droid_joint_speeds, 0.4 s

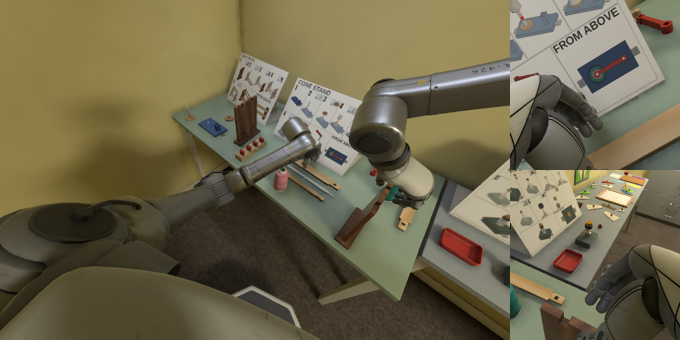R joints 112 47 -105 115 -86 100 18, 505 -185 249, 40 -7 -91, -29 -96 -5, 30, tips 15 28 134, 25 74 135, 6 74 135, -11 74 131. L joints 42 14 -34 86 27 -74 26, 723 20 46, -5 -10 -99, -92 39 0, 47, tips 13 -19 134, 25 -82 136, 6 -83 135, -11 -83 131. Torso joints 677. Base. Head 23 49. Camera 129 30 613, 60 26 -75, 39 -92 0

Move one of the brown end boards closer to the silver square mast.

[-0.01, -0.14, -0.13, -0.08, 0.07, 0.00, 0.24, 0.71, 0.000, 0.000, 0.000, 0.000, 0.000, 0.000, 0.000, 0.000, 0.000, 0.000, 0.000, 0.000, 0.00, 0.00, 0.00, 0.00, 0.00, -0.01, 0.00, 0.55, 0.000, 0.000, 0.000, 0.000, 0.000, 0.000, 0.000, 0.000, 0.000, 0.000, 0.000, 0.000, -0.002, 0.000, 0.000, 0.000, 0.00, 0.00]
